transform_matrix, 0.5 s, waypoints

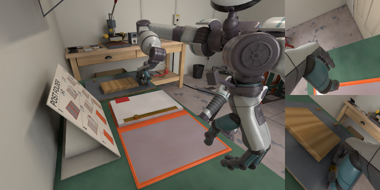R 499 -359 14, 1 1 -100, 14 -99 -1, 16, tips 24 33 134, 25 84 135, 9 55 93. L 705 334 109, 10 -43 -90, 7 -90 44, 41, tips 22 -28 153, 30 -88 154, 6 -89 154. Base. Camera 1020 471 434, -46 -76 -46, -84 54 -5
right matrix: 0.990 0.139 0.006 0.499 0.139 -0.990 0.007 -0.359 0.007 -0.006 -1.000 0.014; gripper: 0.016; thumb: 0.024 0.033 0.134; index: 0.025 0.084 0.135; middle: 0.009 0.055 0.093
left matrix: 0.992 0.074 0.102 0.705 0.111 -0.897 -0.428 0.334 0.060 0.436 -0.898 0.109; gripper: 0.041; thumb: 0.022 -0.028 0.153; index: 0.030 -0.088 0.154; middle: 0.006 -0.089 0.154
base: 0.000 0.000 0.000

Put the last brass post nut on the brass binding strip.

right matrix: 0.990 0.138 0.006 0.499 0.138 -0.990 0.007 -0.359 0.007 -0.006 -1.000 0.010; thumb: 0.024 0.033 0.133; index: 0.025 0.083 0.135; middle: 0.008 0.055 0.092
left matrix: 0.992 0.074 0.102 0.705 0.111 -0.897 -0.428 0.334 0.059 0.436 -0.898 0.109
